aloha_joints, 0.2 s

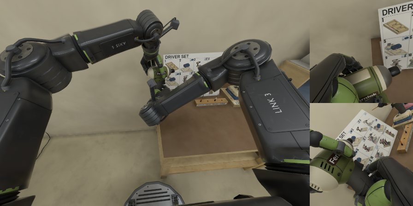R joints 108 10 -124 115 -145 102 36, 547 -56 200, 91 30 -28, 29 -95 -9, 14, tips 14 29 122, 20 63 124, 2 52 125, -12 54 121, -29 91 109. L joints 108 5 -89 69 -97 84 -87, 565 -70 269, -11 -35 -93, -90 -36 24, 71, tips 15 -4 124, 21 -90 126, 4 -90 125, -12 -90 121, -27 -89 109. Torso joints 369. Base. Camera 106 -8 539, 70 -6 -71, -9 -100 0
[1.880, 0.089, -1.551, 1.202, -1.699, 1.458, -1.513, 0.74, 0.015, -0.004, 0.124, 0.021, -0.090, 0.126, 0.004, -0.090, 0.125, -0.012, -0.090, 0.121, -0.027, -0.089, 0.109, 1.893, 0.172, -2.160, 2.001, -2.529, 1.785, 0.626, 0.14, 0.014, 0.029, 0.122, 0.020, 0.063, 0.124, 0.002, 0.052, 0.125, -0.012, 0.054, 0.121, -0.029, 0.091, 0.109, 0.369, 0.000, 0.000, 0.000]

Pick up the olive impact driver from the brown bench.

[1.879, 0.103, -1.549, 1.221, -1.703, 1.450, -1.497, 0.66, 0.015, -0.010, 0.124, 0.021, -0.087, 0.126, 0.004, -0.085, 0.125, -0.012, -0.086, 0.121, -0.027, -0.086, 0.109, 1.897, 0.172, -2.158, 2.004, -2.526, 1.788, 0.621, 0.00, 0.016, 0.062, 0.109, 0.020, 0.041, 0.116, 0.006, 0.037, 0.117, -0.011, 0.049, 0.119, -0.030, 0.092, 0.109, 0.369, 0.000, 0.000, 0.000]
